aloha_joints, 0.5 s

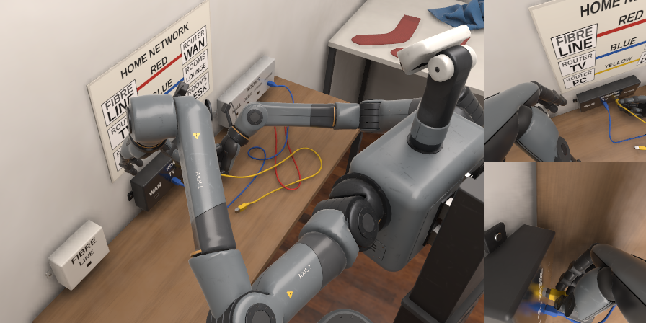R joints 47 20 -48 73 -98 53 -39, 566 185 58, 20 98 -5, -11 -3 -99, 5, tips 16 34 123, 24 56 125, 6 56 124, -13 41 59. L joints -41 90 77 123 110 -91 57, 399 381 347, -11 -41 -91, -91 -33 26, 96, tips 17 13 122, 29 -106 123, 6 -107 125, -18 -107 121. Torso joints 676. Base. Camera -243 761 1077, 52 -48 -71, -68 -73 0
[-0.724, 1.572, 1.351, 2.145, 1.915, -1.583, 1.000, 1.00, 0.017, 0.013, 0.122, 0.029, -0.106, 0.123, 0.006, -0.107, 0.125, -0.018, -0.107, 0.121, 0.824, 0.344, -0.830, 1.266, -1.714, 0.925, -0.686, 0.05, 0.016, 0.034, 0.123, 0.024, 0.056, 0.125, 0.006, 0.056, 0.124, -0.013, 0.041, 0.059, 0.676, 0.000, 0.000, 0.000]

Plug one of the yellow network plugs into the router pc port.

[-0.726, 1.578, 1.345, 2.138, 1.914, -1.578, 0.996, 1.00, 0.017, 0.013, 0.122, 0.029, -0.106, 0.123, 0.006, -0.107, 0.125, -0.018, -0.107, 0.121, 0.853, 0.319, -0.820, 1.204, -1.694, 0.935, -0.715, 0.00, 0.021, 0.068, 0.107, 0.022, 0.037, 0.117, 0.006, 0.040, 0.116, -0.013, 0.043, 0.056, 0.676, 0.000, 0.000, 0.000]
